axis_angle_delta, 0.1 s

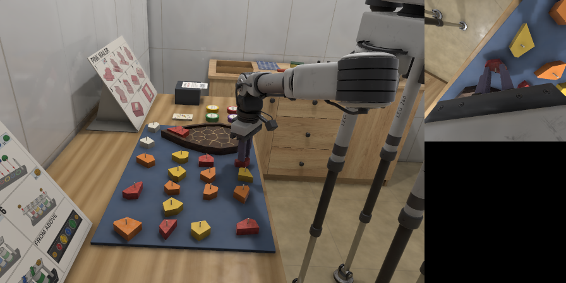R 534 -137 45, -1 0 -100, 84 54 -1, 20. Base. Camera 967 584 531, -36 -80 -47, -92 39 5

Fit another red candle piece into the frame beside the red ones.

position: 0.0 0.0 0.0; gripper: 0.0
